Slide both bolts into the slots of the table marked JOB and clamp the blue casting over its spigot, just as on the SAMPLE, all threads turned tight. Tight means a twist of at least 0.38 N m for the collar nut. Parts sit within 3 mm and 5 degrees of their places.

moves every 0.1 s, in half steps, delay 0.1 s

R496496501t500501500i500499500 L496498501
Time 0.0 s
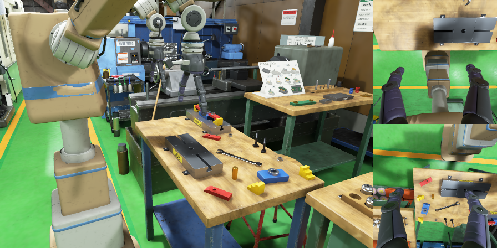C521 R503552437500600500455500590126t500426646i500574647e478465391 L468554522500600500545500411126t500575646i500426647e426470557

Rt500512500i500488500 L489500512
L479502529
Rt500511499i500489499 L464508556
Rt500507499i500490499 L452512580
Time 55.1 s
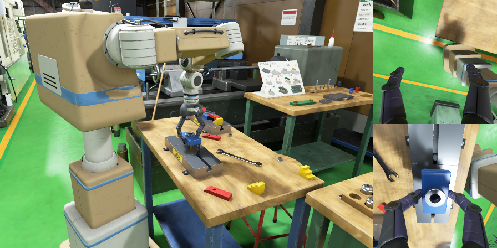C521 R504604497500600499409500459047t500468646i500532646e529508458 L413569593500600500567500425126t500575646i500426647e361486587

hold
R503494497
hold
R503492495
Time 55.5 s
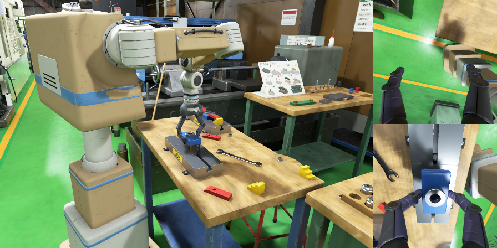C521 R504604497500600499409500459047t500468646i500532646e529508458 L412569593500600500567500426126t500575646i500426647e361486587

hold
hold
hold
hold
hold
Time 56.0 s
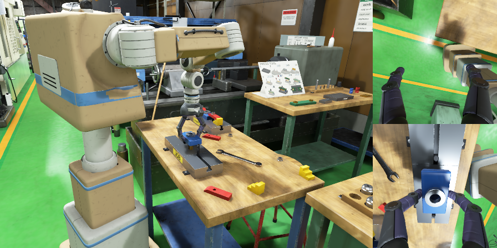C521 R505604497500600499409500459047t500468646i500532646e529508458 L412569593500600500567500425126t500575646i500426647e361486587

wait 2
R501494498503500503500
R503498495504498505500
R503500495504498505500
R501500496
R499498498
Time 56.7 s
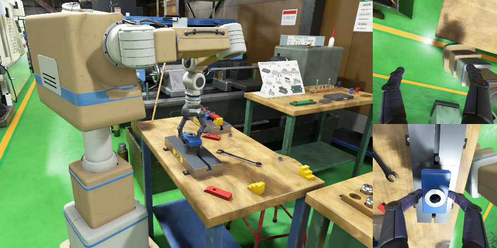C521 R505605497497600501409498458047t500468646i500532646e530509456 L413569593500600500567500425126t500575646i500426647e361486587

R499498498t500526492
R499500498
R499502496
R499506496
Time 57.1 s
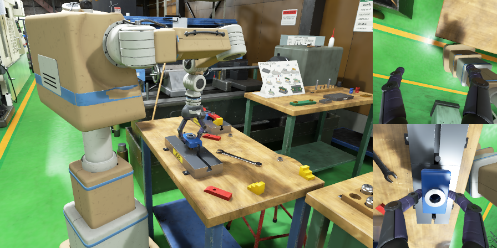C521 R505607497497600501409498458047t500468646i500532646e530510456 L412569593500600500567500425126t500575646i500426647e361486587

R499510496
R499512496
R499512498
R499508498
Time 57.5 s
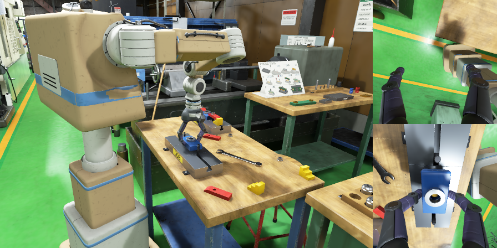C521 R505610497497600501409498458047t500468646i500532646e530512456 L413569593500600500567500425126t500575646i500426647e361486587

R499504498
R499500496
R499498498
R499496498
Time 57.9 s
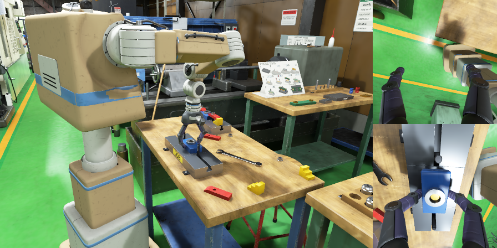C521 R505613497497600501409498458047t500468646i500532646e530514456 L412569593500600500567500425126t500575646i500426647e361486587

hold
hold
R499500498t500513497i500480495
Rt500501500i500499500
Rt500498500i500502500
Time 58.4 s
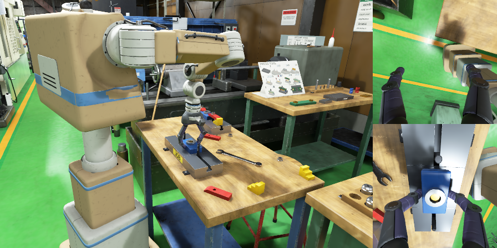C521 R505613497497600501409498458048t500468646i500532646e530514457 L412569593500600500567500425126t500575646i500426647e361486587

R499494496t500496500i500504500
R499476496497500497500t500491500i500507500
R504454493496500495500t500491500i500507500
R521438473499498496500t500495500i500504500
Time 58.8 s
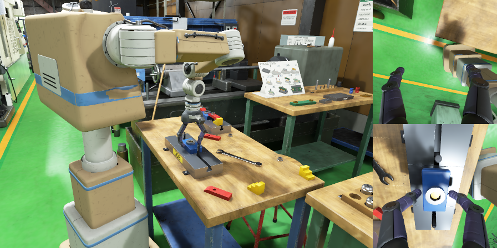C521 R505610497499600500409499458061t500461646i500538647e529513457 L413569593500600500567500425126t500575646i500426647e361486587

R544436450499496498500
R566456425500494500500e542458420
R581480412500492500500
R584494407498490501500
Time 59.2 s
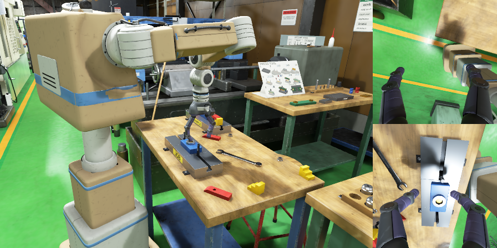C521 R515600486500600501411500455066t500458646i500541647e535504447 L412569593500600500567500425126t500575646i500426647e361485587

R587498404498490501500
R585498405500490500500
R587498404499490498500
R585498405499490498500
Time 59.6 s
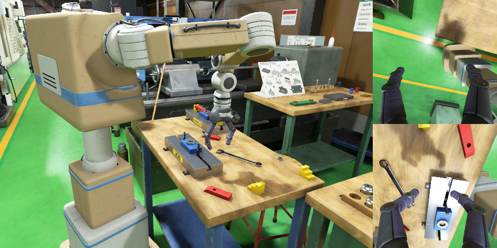C521 R533600467500600501414500449066t500458646i500541647e541503424 L412569593500600500567500426126t500575646i500426647e361486587

R586498407499490498500e497496416
R584498409500490500500e493502423
R583504412500490500500e490516430
R571528421499492498500
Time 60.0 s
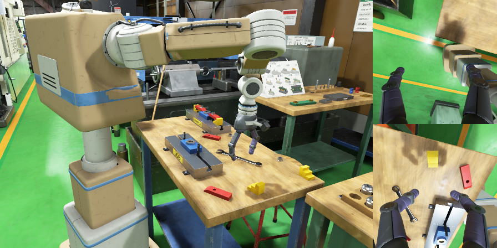C521 R550600448499600501418500443066t500458646i500541647e541503404 L413569593500600500567500425126t500575646i500426647e361486587

R556552434498494499500
R533558462499494498500e499538498
R511552487499496498500e500534508
R499530498e503522510
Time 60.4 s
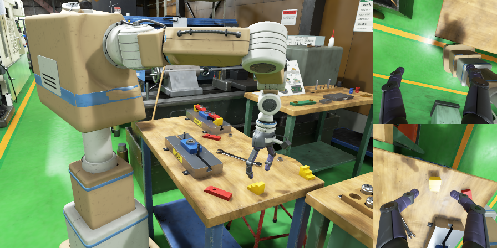C521 R560610437499600500420499440066t500458646i500541647e540509397 L413569593500600500567500425126t500575646i500426647e361486587

hold
hold
hold
hold
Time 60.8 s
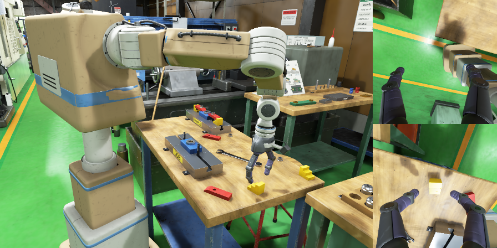C521 R560613437500600500421500439066t500458646i500541647e540512397 L413569593500600500567500425126t500575646i500426647e361486587

R498498501
hold
R496498501
R496498501
R496498501
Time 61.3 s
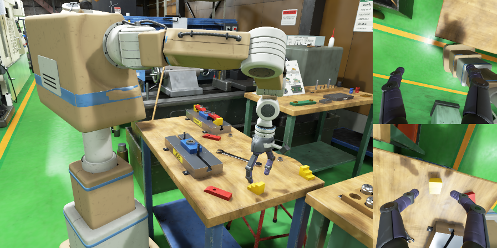C521 R560613437500600500420500439066t500458646i500541647e540512398 L413569593500600500567500425126t500575646i500426647e361486587

hold
hold
hold
R498516499t500505500i500495500
R498536499
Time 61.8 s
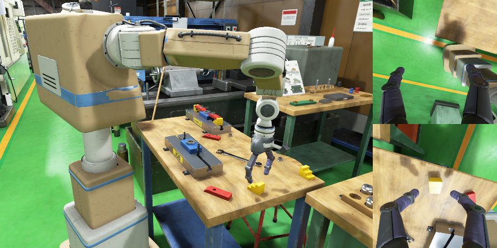C521 R560614438500600500420500439066t500458646i500541647e540512398 L413569593500600500567500425126t500575646i500426647e361486587

R498546499t500505500i500495500
R498542499t500505500i500495500
R498524499t500503500
R498508499t500511498i500483497
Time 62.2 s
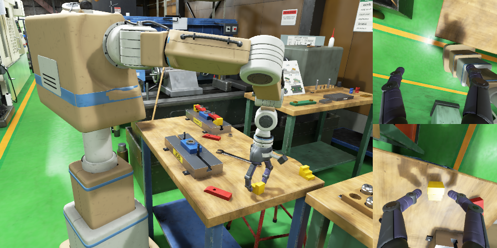C521 R560623438500600500421499439054t500465646i500535647e541516401 L413569593500600500567500425126t500575646i500426647e361486587

Rt500504499i500494499
Rt500499500i500502500
Rt500496501
hold
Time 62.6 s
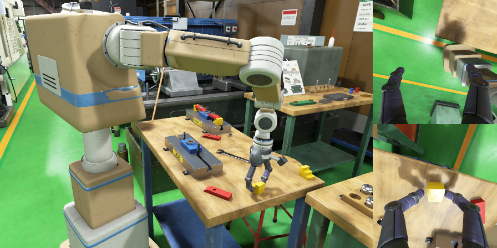C521 R560623438500600500421500439044t500468645i500529646e541517401 L413569593500600500567500425126t500575646i500426647e361486587

hold
R499496496
hold
hold
hold
